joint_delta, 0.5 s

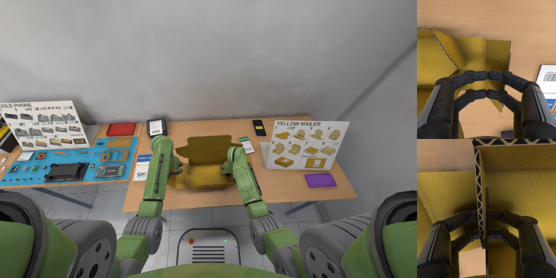R joints -11 -7 23 73 148 99 67, 465 -126 5, 11 0 -99, -6 100 0, 0, tips 19 -9 129, 18 5 129, -18 7 129, -18 -7 129. L joints -1 -16 39 76 44 -125 -41, 439 189 79, -1 0 -100, -6 100 0, 0, tips 19 8 131, 18 -5 130, -18 -6 131, -18 7 131. Torso joints 808. Base. Head 0 55. Camera 101 1 864, 57 0 -82, 0 -100 0

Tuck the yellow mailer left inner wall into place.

R501509492487505492501500t500506496i500490495m500487493r500513494 L444506517501526459582500t500498499i500503499m500504498r500497498
